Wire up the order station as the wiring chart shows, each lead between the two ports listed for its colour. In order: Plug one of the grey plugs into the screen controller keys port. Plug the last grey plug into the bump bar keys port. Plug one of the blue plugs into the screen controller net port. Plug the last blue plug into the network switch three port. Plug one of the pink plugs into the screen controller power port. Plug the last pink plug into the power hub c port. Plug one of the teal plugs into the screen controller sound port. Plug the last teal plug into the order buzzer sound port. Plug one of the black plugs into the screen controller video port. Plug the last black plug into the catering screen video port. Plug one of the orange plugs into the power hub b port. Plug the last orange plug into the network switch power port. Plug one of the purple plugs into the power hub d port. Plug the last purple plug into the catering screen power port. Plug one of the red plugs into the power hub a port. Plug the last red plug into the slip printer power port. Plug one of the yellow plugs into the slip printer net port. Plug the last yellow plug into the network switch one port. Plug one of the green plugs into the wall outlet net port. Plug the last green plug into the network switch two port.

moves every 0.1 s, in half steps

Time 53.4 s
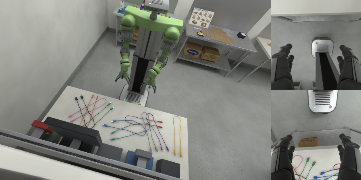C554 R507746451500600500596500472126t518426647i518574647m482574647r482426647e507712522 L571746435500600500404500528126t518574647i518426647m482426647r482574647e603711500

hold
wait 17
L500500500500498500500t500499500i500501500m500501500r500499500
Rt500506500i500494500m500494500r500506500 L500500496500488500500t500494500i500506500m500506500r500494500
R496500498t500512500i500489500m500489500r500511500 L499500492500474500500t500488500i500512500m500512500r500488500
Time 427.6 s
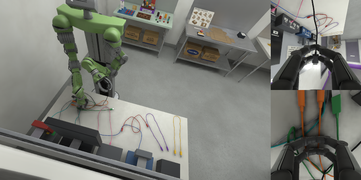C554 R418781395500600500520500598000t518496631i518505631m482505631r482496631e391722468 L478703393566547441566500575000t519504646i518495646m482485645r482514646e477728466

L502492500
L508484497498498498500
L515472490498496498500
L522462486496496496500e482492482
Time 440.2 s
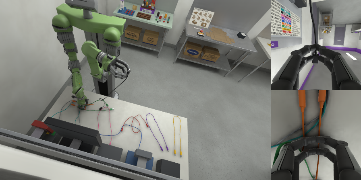C554 R418781395500600500520500598000t518496631i518505631m482505631r482496631e391722468 L509630372586521453548500588000t519504646i518495646m482485645r482514646e461691419

hold
hold
hold
hold
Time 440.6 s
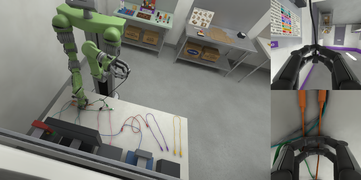C554 R418781395500600500520500598000t518496631i518505631m482505631r482496631e391722468 L509630372586521453548500588000t519504646i518495646m482485645r482514646e461691419

hold
hold
hold
hold
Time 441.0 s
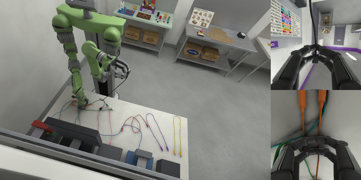C554 R418781395500600500520500598000t518496631i518505631m482505631r482496631e391722468 L509630372586521453548500588000t519504646i518495646m482485645r482514646e461691419

hold
hold
hold
hold
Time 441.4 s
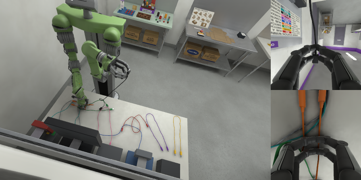C554 R418781395500600500520500598000t518496631i518505631m482505631r482496631e391722468 L509630372586521453548500588000t519504646i518495646m482485645r482514646e461691419

hold
hold
hold
hold
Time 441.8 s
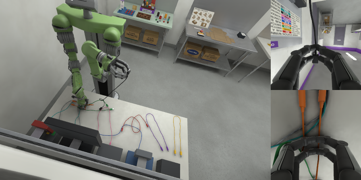C554 R418781395500600500520500598000t518496631i518505631m482505631r482496631e391722468 L509630372586521453548500588000t519504646i518495646m482485645r482514646e461691419

hold
hold
hold
hold
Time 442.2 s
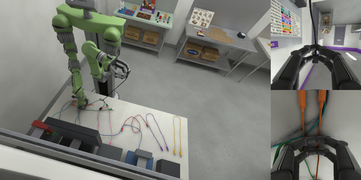C554 R418781395500600500520500598000t518496631i518505631m482505631r482496631e391722468 L509630372586521453548500588000t519504646i518495646m482485645r482514646e461691419

hold
hold
hold
hold
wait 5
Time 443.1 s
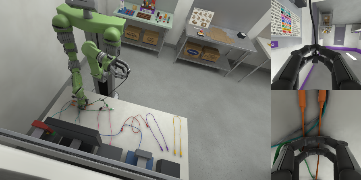C554 R418781395500600500520500598000t518496631i518505631m482505631r482496631e391722468 L509630372586521453548500588000t519504646i518495646m482485645r482514646e461691419

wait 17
R500500504
R500494504
R500486502
R500480496
R502486484
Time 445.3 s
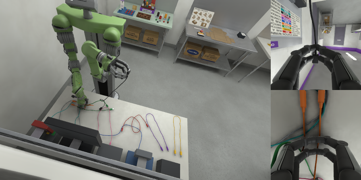C554 R418778395500600500520500598000t518496631i518505631m482505631r482496631e392721468 L508630372586521453548500588000t519504646i518495646m482485645r482514646e461691419

R501494474
R502498468
R502500468
R503504476
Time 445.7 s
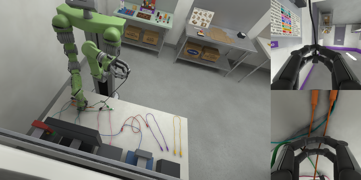C554 R418778388500600500520500598000t518496631i518505631m482505631r482496631e393719461 L508630372586521453548500588000t519504646i518495646m482485645r482514646e461691419

R502508486
R500512496
R500512502
R500510504
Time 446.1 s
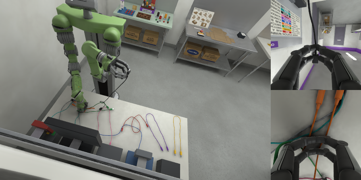C554 R419780386500600500520500598000t518496631i518505631m482505631r482496631e394720460 L509630372586521453548500588000t519504646i518495646m482485645r482514646e461691419

R500506502
R500504502
hold
hold
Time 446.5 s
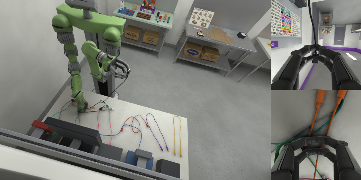C554 R419781386500600500520500598000t518496631i518505631m482505631r482496631e394720460 L508630372586521453548500588000t519504646i518495646m482485645r482514646e461691419

hold
hold
hold
hold
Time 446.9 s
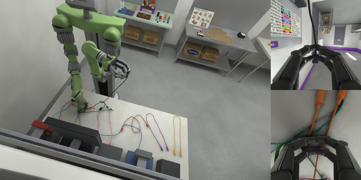C554 R419781386500600500520500598000t518496631i518505631m482505631r482496631e394720460 L508630372586521453548500588000t519504646i518495646m482485645r482514646e461691419

hold
hold
hold
hold
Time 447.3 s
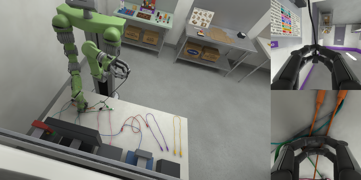C554 R419781386500600500520500598000t518496631i518505631m482505631r482496631e394720460 L508630372586521453548500588000t519504646i518495646m482485645r482514646e461691419

hold
hold
hold
hold
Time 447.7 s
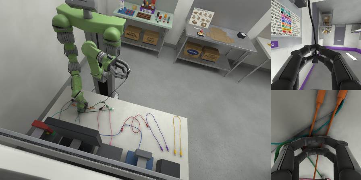C554 R419781386500600500520500598000t518496631i518505631m482505631r482496631e394720460 L508630372586521453548500588000t519504646i518496646m482485645r482514646e461691419

hold
hold
hold
hold
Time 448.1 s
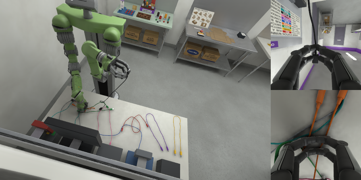C554 R419781386500600500520500598000t518496631i518505631m482505631r482496631e394720460 L508630372586521453548500588000t519504646i518495646m482485645r482514646e461691419

hold
hold
hold
R500498502
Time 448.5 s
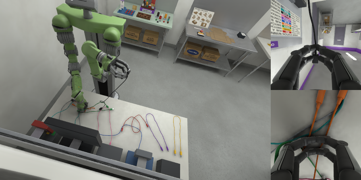C554 R419781386500600500520500598000t518496631i518505631m482505631r482496631e394720460 L508630372586521453548500588000t519504646i518495646m482485645r482514646e461691419

R502492502
R508482501e502500498 Le503498510
R514474498
R531480495
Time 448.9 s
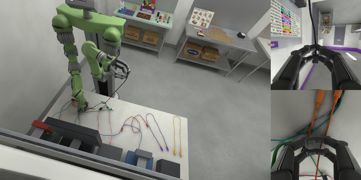C554 R420778386500600500520500598000t518496631i518505631m482505631r482496631e394720459 L508630372586521453548500588000t519504646i518496646m482485645r482514646e461691420

R547492493
R555500490
R551500490
R539506492
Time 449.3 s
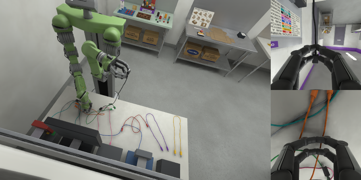C554 R431777384500600500520500598000t518496631i518505631m482505631r482496631e400718454 L509630372586521453548500588000t519504646i518496646m482485645r482514646e461690420

R525510497
R510514501
R502516502
R498514502
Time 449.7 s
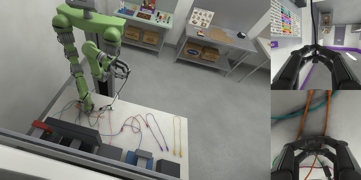C554 R434780383500600500520500598000t518496631i518505631m482505631r482496631e401719453 L509630372586521453548500588000t519504646i518496646m482485645r482514646e461690420

R498508502
R500504502
hold
hold
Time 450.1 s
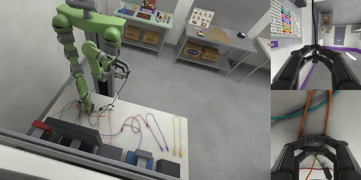C554 R434781383500600500520500598000t518496631i518505631m482505631r482496631e401719453 L509630372586521453548500588000t519504646i518496646m482485645r482514646e461691420

hold
hold
hold
hold
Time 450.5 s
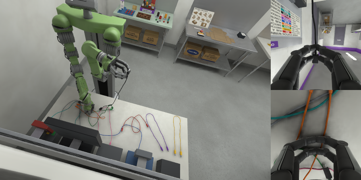C554 R434781383500600500520500598000t518496631i518505631m482505631r482496631e401719453 L509630372586521453548500588000t519504646i518496646m482485645r482514646e461691420

hold
hold
hold
hold
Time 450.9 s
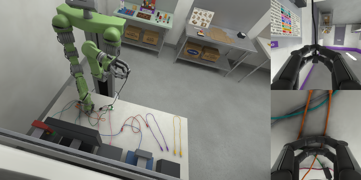C554 R434781383500600500520500598000t518496631i518505631m482505631r482496631e401719453 L509630372586521453548500588000t519504646i518496646m482485645r482514646e461691420

hold
hold
hold
hold
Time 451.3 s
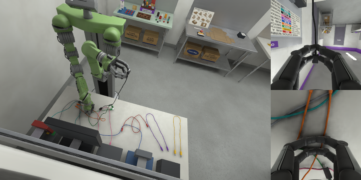C554 R434781383500600500520500598000t518496631i518505631m482505631r482496631e401719453 L509630372586521453548500588000t519504646i518495646m482485645r482514646e461691420

hold
hold
hold
hold
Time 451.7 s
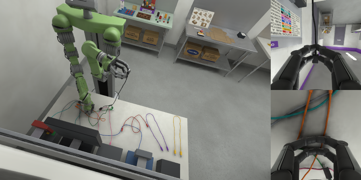C554 R434781383500600500520500598000t518496631i518505631m482505631r482496631e401719453 L509630372586521453548500588000t519504646i518495646m482485645r482514646e461691420

hold
hold
hold
hold
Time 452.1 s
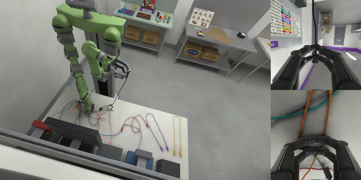C554 R434781383500600500520500598000t518496631i518505631m482505631r482496631e401719453 L509630372586521453548500588000t519504646i518495646m482485645r482514646e461691420

hold
hold
hold
hold
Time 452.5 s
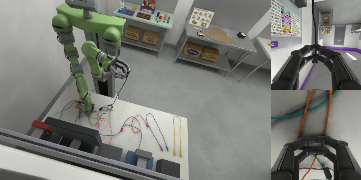C554 R434781383500600500520500598000t518496631i518505631m482505631r482496631e401719453 L509630372586521453548500588000t519504646i518495646m482485645r482514646e461691420

hold
hold
hold
hold
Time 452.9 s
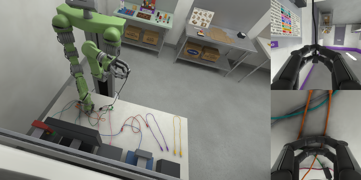C554 R434781383500600500520500598000t518496631i518505631m482505631r482496631e401719453 L509630372586521453548500588000t519504646i518495646m482485645r482514646e461691420

hold
hold
hold
hold
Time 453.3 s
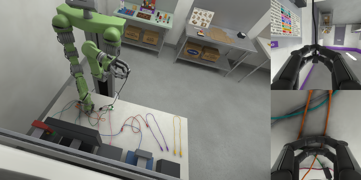C554 R434781383500600500520500598000t518496631i518505631m482505631r482496631e401719453 L509630372586521453548500588000t519504646i518495646m482485645r482514646e461691420

hold
hold
hold
hold
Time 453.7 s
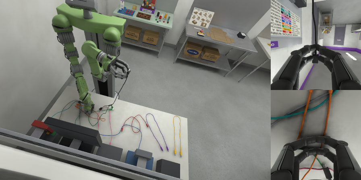C554 R434781383500600500520500598000t518496631i518505631m482505631r482496631e401719453 L509630372586521453548500588000t519504646i518495646m482485645r482514646e461691420

hold
hold
hold
hold
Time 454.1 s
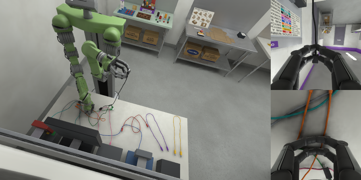C554 R434781383500600500520500598000t518496631i518505631m482505631r482496631e401719453 L509630372586521453548500588000t519504646i518495646m482485645r482514646e461691420

hold
hold
hold
hold
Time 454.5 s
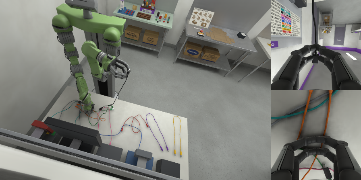C554 R434781383500600500520500598000t518496631i518505631m482505631r482496631e401719453 L509630372586521453548500588000t519504646i518495646m482485645r482514646e461691420

hold
hold
hold
hold
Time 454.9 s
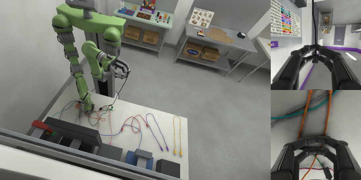C554 R434781383500600500520500598000t518496631i518505631m482505631r482496631e401719453 L509630372586521453548500588000t519504646i518495646m482485645r482514646e461691420

hold
hold
hold
hold
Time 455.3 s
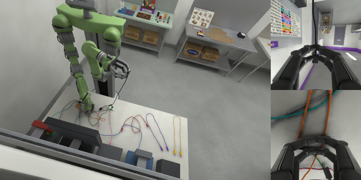C554 R434781383500600500520500598000t518496631i518505631m482505631r482496631e401719453 L509630372586521453548500588000t519504646i518495646m482485645r482514646e461691420

hold
hold
hold
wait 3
L500490500
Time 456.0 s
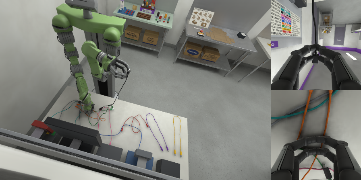C554 R434781383500600500520500598000t518496631i518505631m482505631r482496631e401719453 L509630372586521453548500588000t519504646i518495646m482485645r482514646e461691420

L500476498
L500458496498498498500
L501442492496498496500
L501432490497498494500
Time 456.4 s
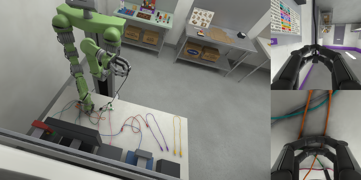C554 R434781383500600500520500598000t518496631i518505631m482505631r482496631e401719453 L509622370587520454547501588000t519504646i518495646m482485645r482514646e461684417

L501428490
L501428490498498496500
L501426490497498494500
L501426490497498494500
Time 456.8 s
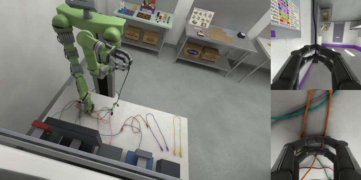C554 R434781383500600500520500598000t518496631i518505631m482505631r482496631e401719453 L509606368588516456545500589000t519504646i518495646m482485645r482514646e459671412

L501426490497498494500
L501426490497498494500
L501428490497500494500
L501430492496500496500
